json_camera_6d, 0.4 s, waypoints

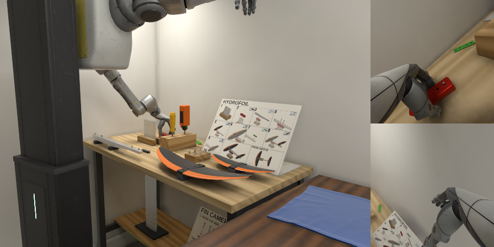R 240 -486 1225, -1 99 17, 56 -14 81, 104, tips 9 -10 133, 25 112 135, 7 113 135, -11 113 131. L -113 73 1738, 0 99 16, -84 8 -53, 49, tips 13 -18 134, 25 -83 135, 6 -84 135, -12 -84 132. Base. Camera 391, 0 -99 -17
{"right": {"position": [0.240, -0.486, 1.225], "rotation": [-0.826, -0.100, 0.554, 0.563, -0.137, 0.815], "gripper": 0.104, "thumb": [0.009, -0.010, 0.133], "index": [0.025, 0.112, 0.135], "middle": [0.007, 0.113, 0.135], "ring": [-0.011, 0.113, 0.131]}, "left": {"position": [-0.113, 0.073, 1.738], "rotation": [0.536, 0.140, -0.832, -0.844, 0.084, -0.530], "gripper": 0.049, "thumb": [0.013, -0.018, 0.134], "index": [0.025, -0.083, 0.135], "middle": [0.006, -0.084, 0.135], "ring": [-0.012, -0.084, 0.132]}, "base": [0.000, 0.000, 0.000]}

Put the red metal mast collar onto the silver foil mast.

{"right": {"position": [0.240, -0.486, 1.225], "rotation": [-0.826, -0.101, 0.554, 0.563, -0.136, 0.815], "gripper": 0.104, "thumb": [0.009, -0.010, 0.133], "index": [0.025, 0.112, 0.135], "middle": [0.007, 0.113, 0.135], "ring": [-0.011, 0.113, 0.131]}, "left": {"position": [-0.113, 0.073, 1.738], "rotation": [0.537, 0.140, -0.832, -0.844, 0.085, -0.530], "gripper": 0.038, "thumb": [0.014, -0.024, 0.134], "index": [0.025, -0.078, 0.135], "middle": [0.006, -0.078, 0.135], "ring": [-0.012, -0.077, 0.132]}, "base": [0.000, 0.000, 0.000]}
